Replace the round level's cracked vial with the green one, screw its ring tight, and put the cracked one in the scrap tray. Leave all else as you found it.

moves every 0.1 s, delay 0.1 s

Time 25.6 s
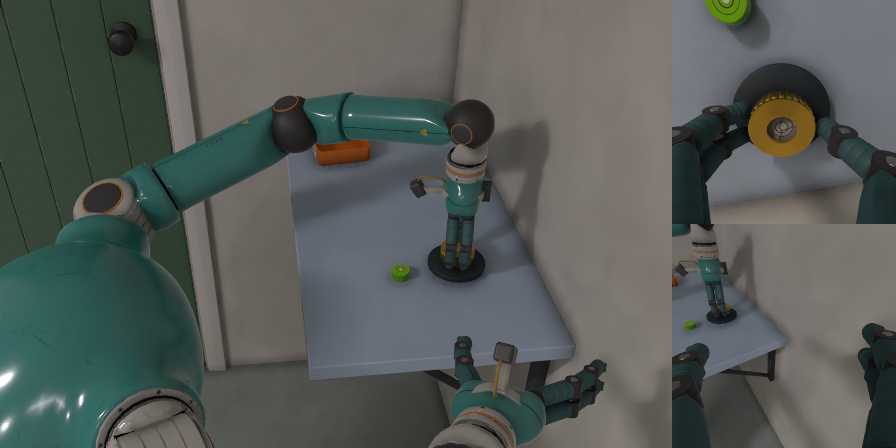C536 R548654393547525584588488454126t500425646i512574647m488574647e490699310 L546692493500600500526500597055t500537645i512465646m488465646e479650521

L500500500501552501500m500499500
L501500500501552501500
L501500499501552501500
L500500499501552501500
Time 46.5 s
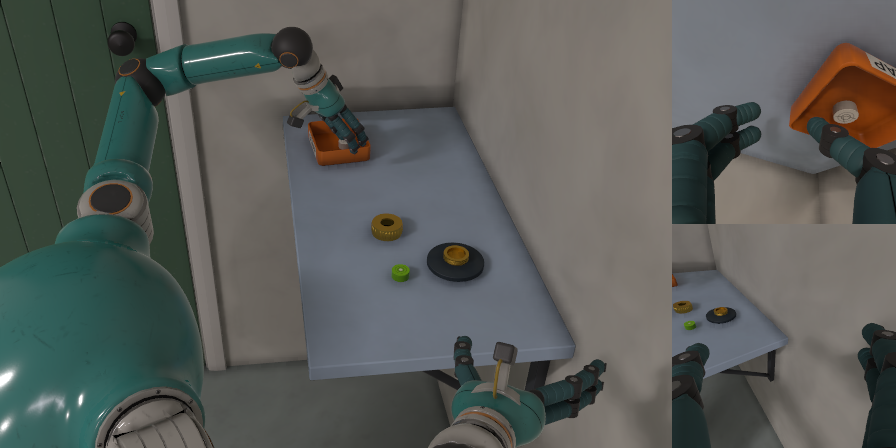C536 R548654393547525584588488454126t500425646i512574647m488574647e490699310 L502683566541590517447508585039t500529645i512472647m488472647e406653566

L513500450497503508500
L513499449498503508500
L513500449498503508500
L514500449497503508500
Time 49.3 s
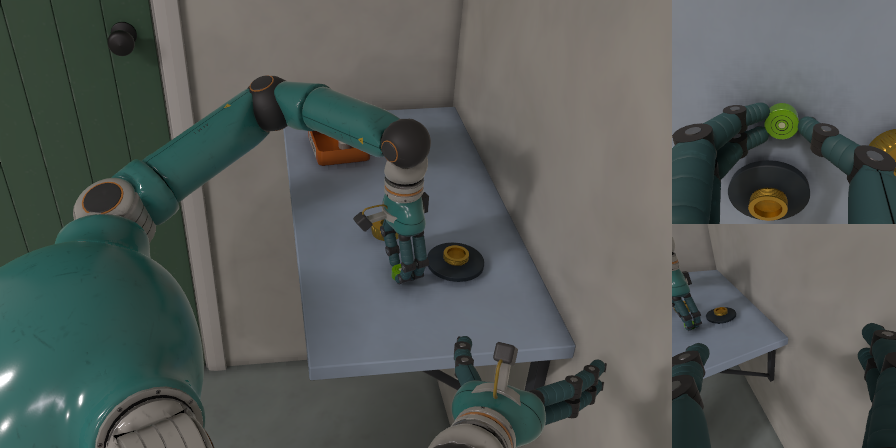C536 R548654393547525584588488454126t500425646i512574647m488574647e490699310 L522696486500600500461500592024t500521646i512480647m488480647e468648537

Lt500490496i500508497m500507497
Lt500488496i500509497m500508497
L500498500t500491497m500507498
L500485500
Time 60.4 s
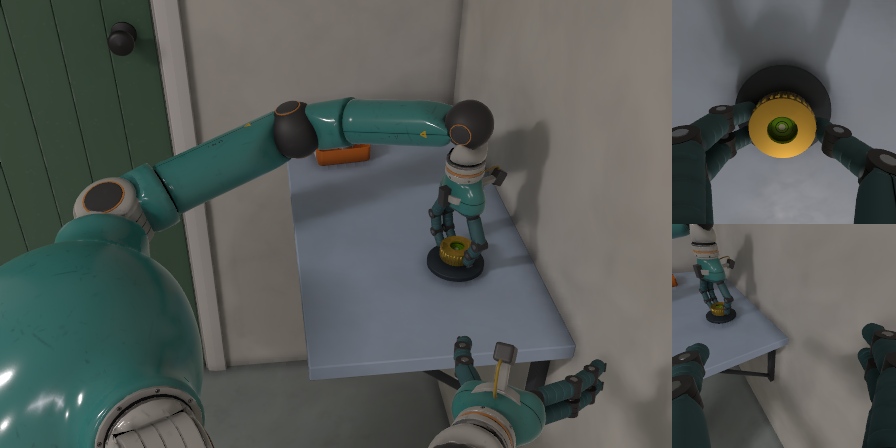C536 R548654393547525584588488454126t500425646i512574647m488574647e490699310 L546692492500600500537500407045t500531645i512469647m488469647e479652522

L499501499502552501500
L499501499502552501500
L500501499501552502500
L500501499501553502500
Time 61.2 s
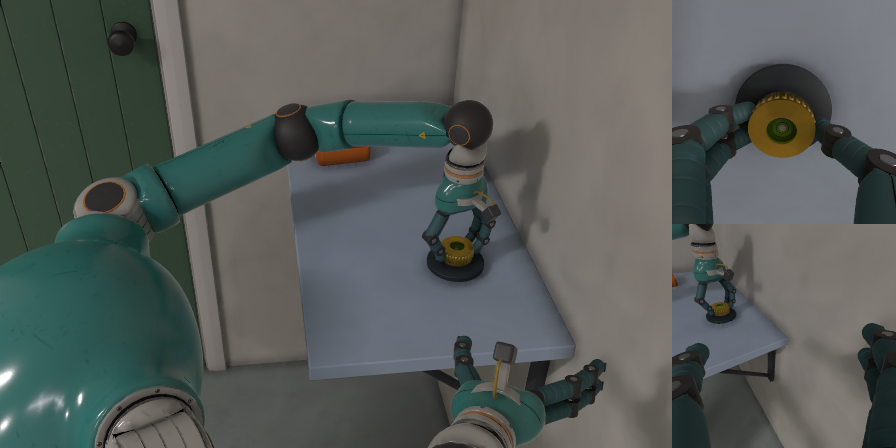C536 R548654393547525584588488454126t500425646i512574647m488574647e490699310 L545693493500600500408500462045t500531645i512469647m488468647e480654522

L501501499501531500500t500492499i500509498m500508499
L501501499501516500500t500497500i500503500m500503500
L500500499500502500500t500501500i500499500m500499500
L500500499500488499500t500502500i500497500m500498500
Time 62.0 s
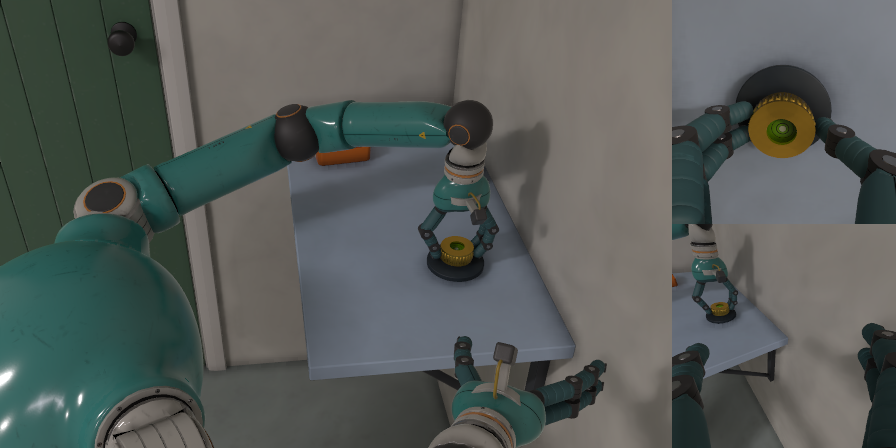C536 R548654393547525584588488454126t500425646i512574647m488574647e490699310 L545692492500600500403500474053t500535646i512465647m488465647e480654522

L500500499499448498500
L500500500499447498500
L500500500499447499500
L501500500499448499500e498496499
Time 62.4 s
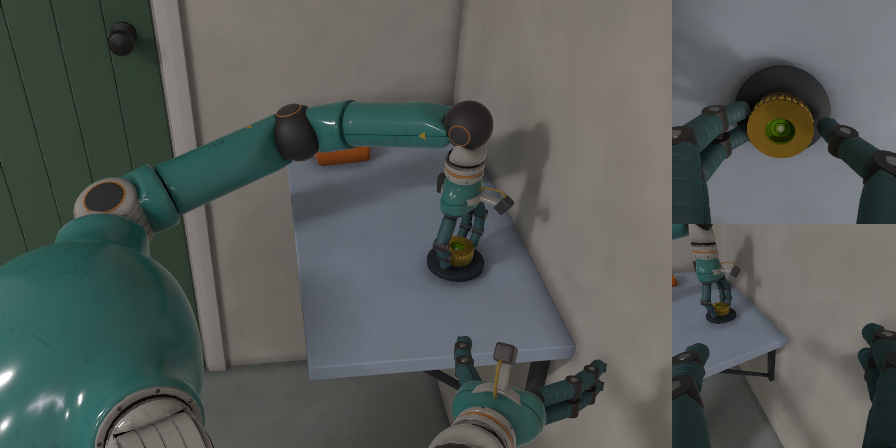C536 R548654393547525584588488454126t500425646i512574647m488574647e490699310 L545692492501600501449501414057t500538646i512463647m488463647e480654522

L501500500499448498500
L500500501499448498500
L500500500498448499500
L500500500498447499500
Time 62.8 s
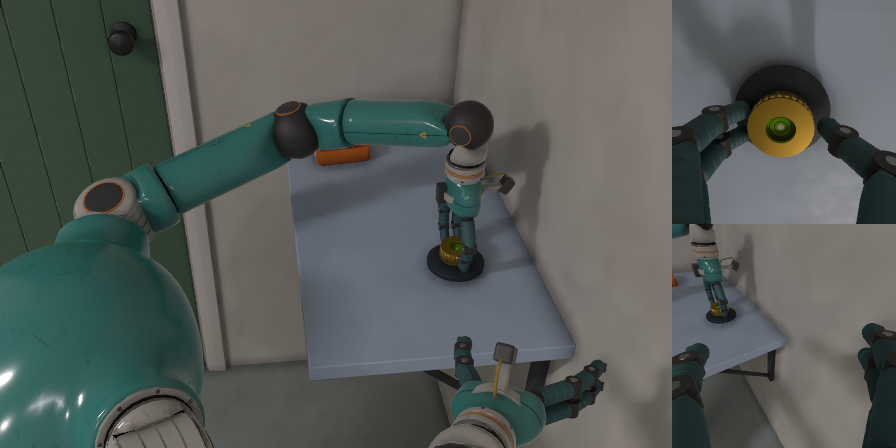C536 R548654393547525584588488454126t500425646i512574647m488574647e490699310 L546692492501600501523501403057t500538646i512463647m488463647e479652521

L501500500499448499500
L501500501499448499500
L500500500499448498500
L500500501499447498500
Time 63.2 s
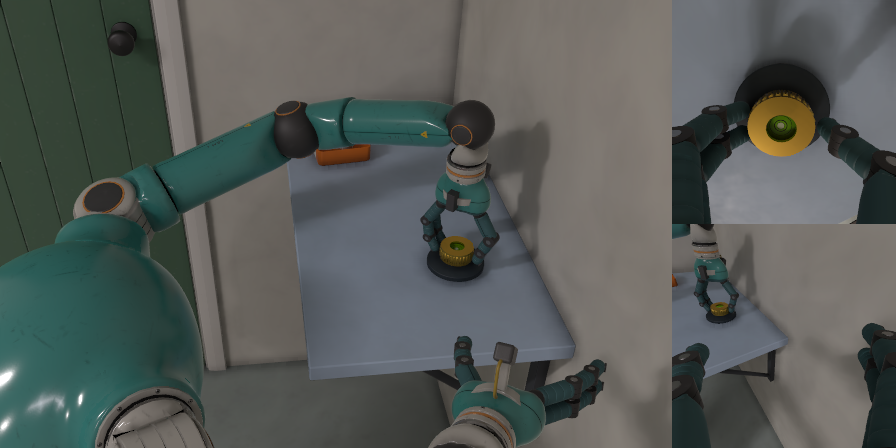C536 R548654393547525584588488454126t500425646i512574647m488574647e490699310 L546692492500600500585500447057t500538646i512463647m488463647e479652521

L500500501499448499500
L500500500499448499500e500495498
L499500500499448499500
L499500501499448499500
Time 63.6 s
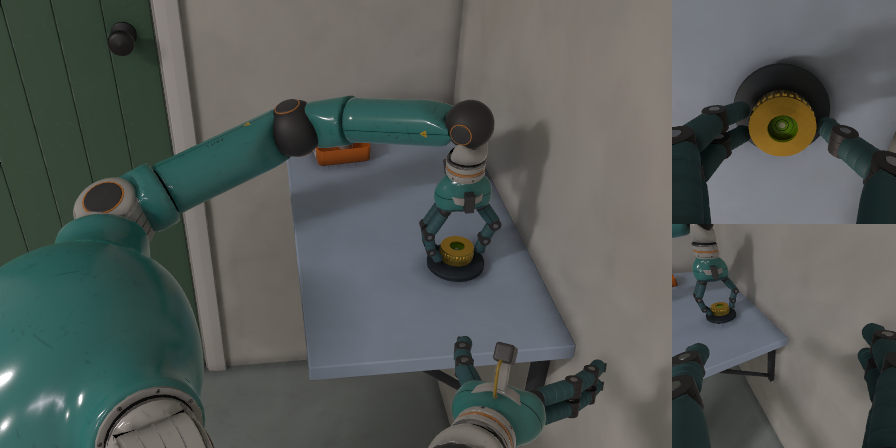C536 R548655393547525584588488454126t500425646i512574647m488574647e490699310 L546692492501600500598499522057t500538646i512463647m488463647e479651521

L500500500498448499500
L500500500499448498500
L500500500499449499500t500496500i500505500m500505500
L500500500499458499500t500495500
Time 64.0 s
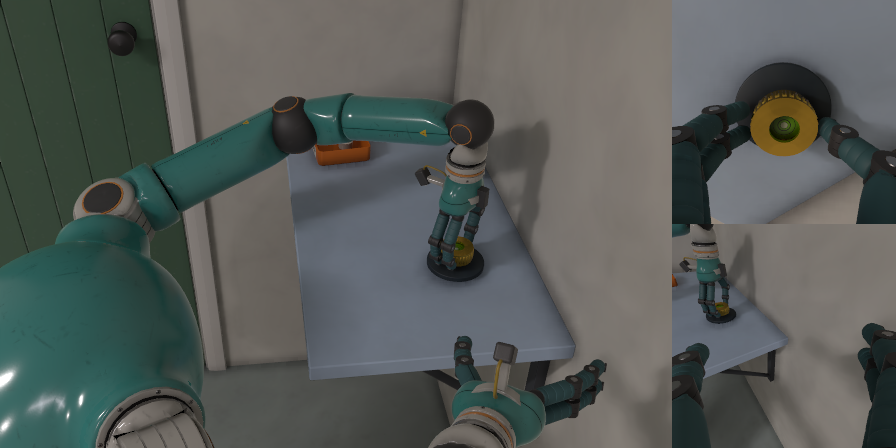C536 R548654393547525584588488454126t500425646i512574647m488574647e490699310 L546692493501600500554499584057t500538646i512463647m488463647e479650521

L500500500499469499500t500495500i500506500m500506500
L499500500500483500500t500499499i500501499m500501499
Lt500494499i500505499m500505499
L500500500500500500500t500485496i500511497m500511497
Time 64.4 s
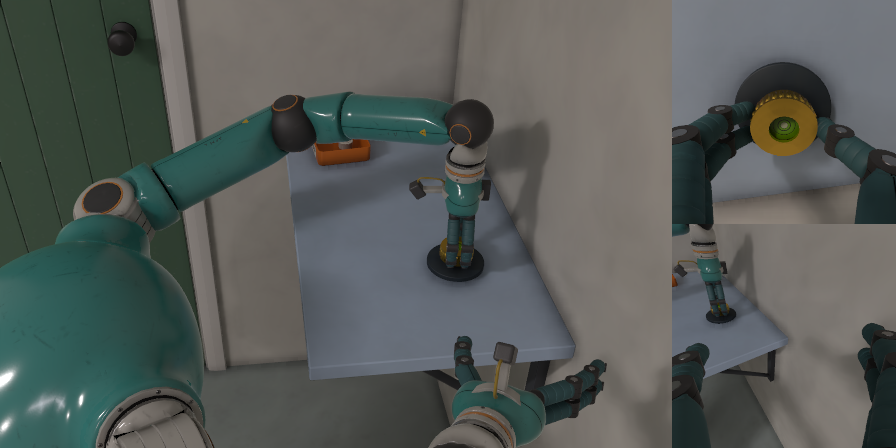C536 R548654393547525584588488454126t500425646i512574647m488574647e490699310 L546692493500600501509499600049t500534646i512468647m488468647e478649521

Lt500478494i500516496m500517496
L500500500500502500500m500515496
L500500500500511500500i500516496m500516496
L500501499500523500500t500481495i500515497
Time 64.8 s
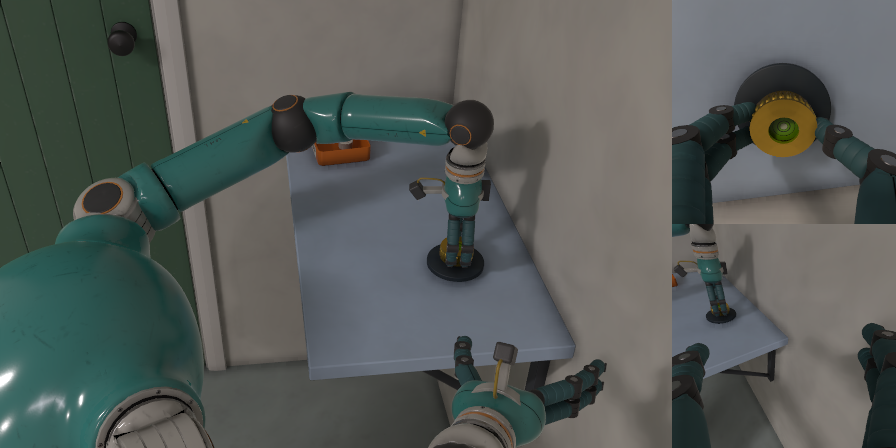C536 R548654393547525584588488454126t500425646i512574647m488574647e490699310 L546692493500600501510499599045t500532645i512470646m488470646e478649521

L500502499501537501500t500482495i500514497m500515497
L501502499501547502500m500514497
L501502499501551502500t500483496i500513497m500513497
L501502499501553501500
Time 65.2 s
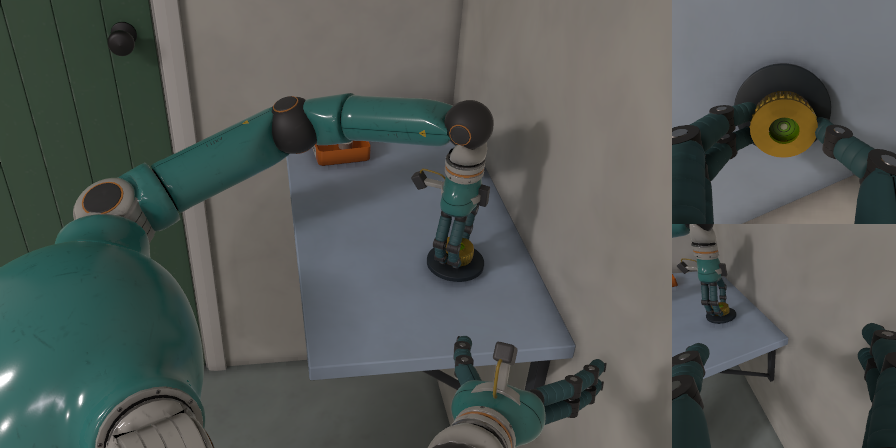C536 R548654393547525584588488454126t500425646i512574647m488574647e490699310 L546693493500600500557500582045t500532645i512470646m488470646e479650521

L501502499501553501500
L501502499501553501500t500484496
L501502499502553501500
L501502499502552501500
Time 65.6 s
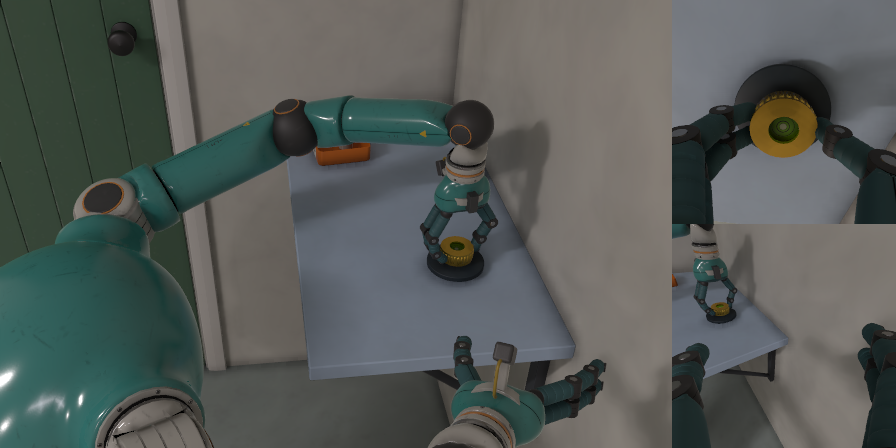C536 R548654393547525584588488454126t500425646i512574647m488574647e490699310 L546693493500600500598500518045t500532645i512470646m488470646e479651522

L500502498501552502500
L500502498501553502500
L500502498501553501500
L500502498501553501500
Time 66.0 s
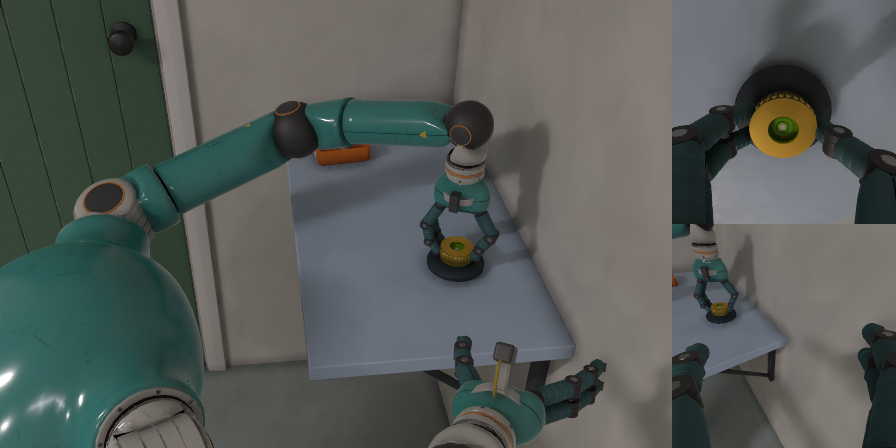C536 R548654393547525584588488454126t500425646i512574647m488574647e490699310 L546693493500600500583500444045t500532645i512470647m488469646e479652522

L500502498502553502500
L500502498502553502500
L500502499502553502500
L500502499501552501500
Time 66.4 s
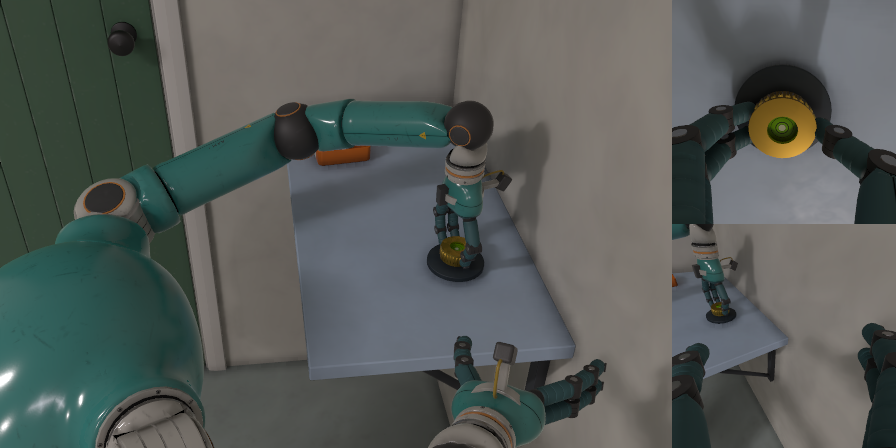C536 R548654393547525584588488454126t500425646i512574647m488574647e490699310 L546693492501600500519500402045t500531645i512469647m488469646e479653522

L500502499501552501500
L499502499502553502500
L499501499503553501500
L499501500502553501500
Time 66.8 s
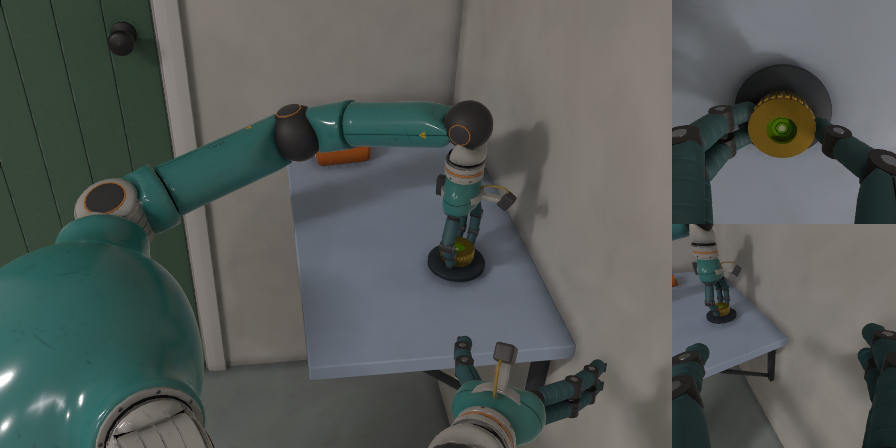C536 R548654393547525584588488454126t500425646i512574647m488574647e490699310 L545693492500600499445500417045t500531644i512469647m488469647e480654522

L500501500502553501500
L500501500502551501500
L500501500501542501500
L500501500501530500500t500489498i500512497m500512498
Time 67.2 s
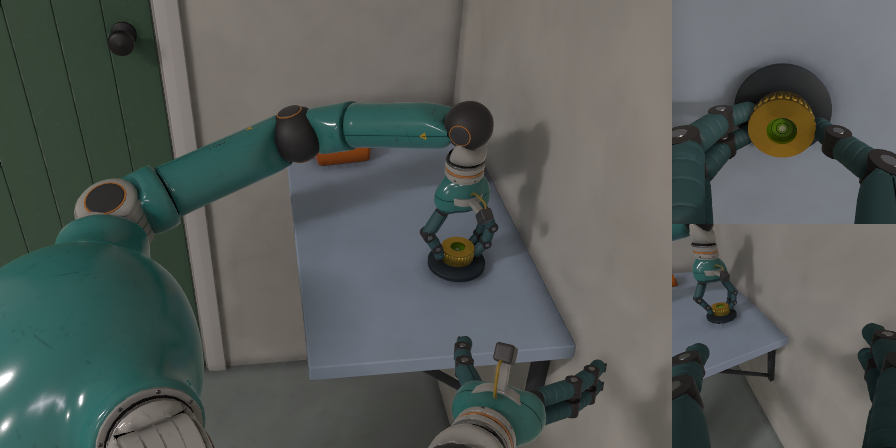C536 R548654393547525584588488454126t500425646i512574647m488574647e490699310 L545693492500600500402500479045t500531644i512469647m488468647e480654522

L500501499501516500500t500496499i500504499m500504499
L499500499500502500500t500501500i500499500m500499500
L500499499500488499500t500502500i500498500m500498500
L500499499500476499500t500503500i500497500m500497500
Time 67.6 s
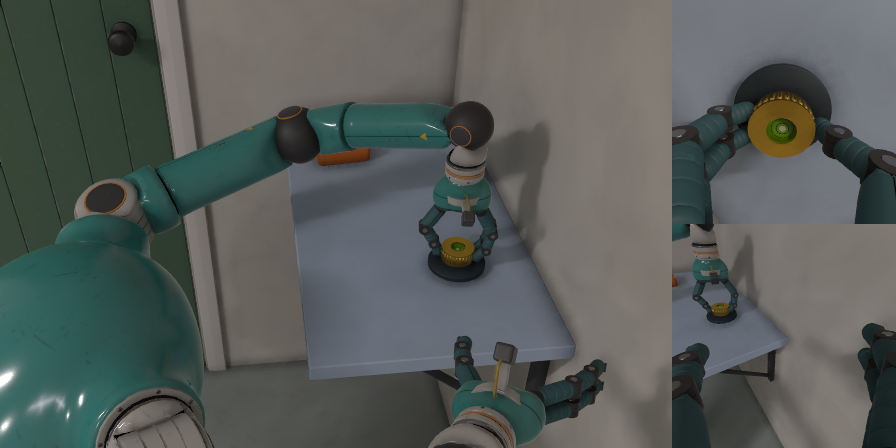C536 R548654393547525584588488454126t500425646i512574647m488574647e490699310 L545693492500600500400500506047t500531644i512467647m488467647e480655521

L500499500499463499500t500504500i500497500m500497500
L500500500499453498500i500497500e497496502
L500500500499449498500m500499500
L500499500499448499500
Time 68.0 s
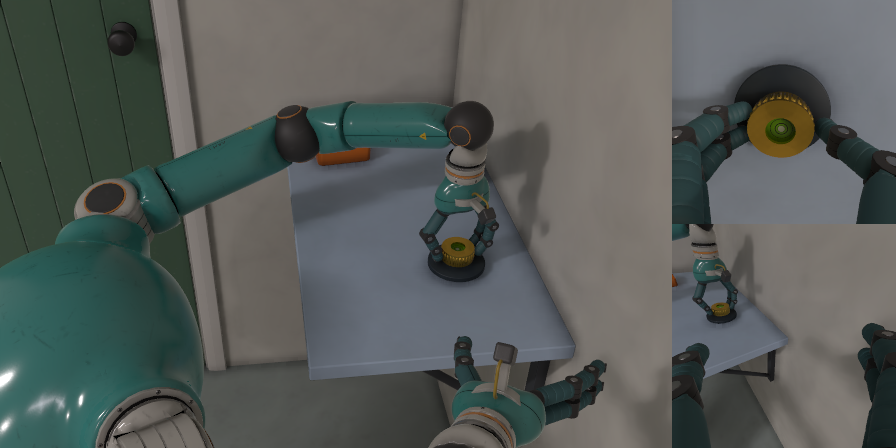C536 R548654393547525584588488454126t500425646i512574647m488574647e490699310 L545693492500600500410501457054t500535645i512464647m488464647e480654522

L500500500499448499500t500501501
L501500500499448499500t500501501
L501500500499447498500t500501501
L500500500499448498500
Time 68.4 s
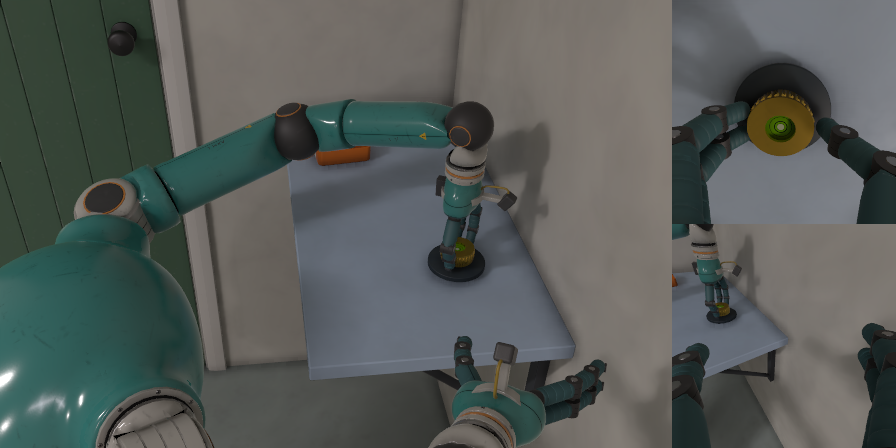C536 R548654393547525584588488454126t500425646i512574647m488574647e490699310 L545693492500600501466501406056t500537645i512463647m488464647e480653521

L500500501499448498500
L500500501498448499500
L501500500498448499500
L501500500499448499500
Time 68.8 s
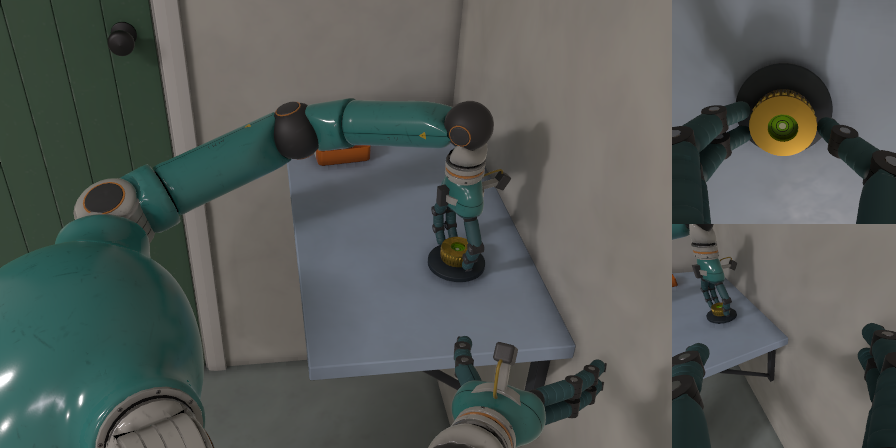C536 R548654393547525584588488454126t500425646i512574647m488574647e490699310 L545693492500600500542500409057t500537646i512463647m488464647e479653522

L500500500499447499500
L500500500499447498500
L500500501499448498500e498494501
L500500501499448499500
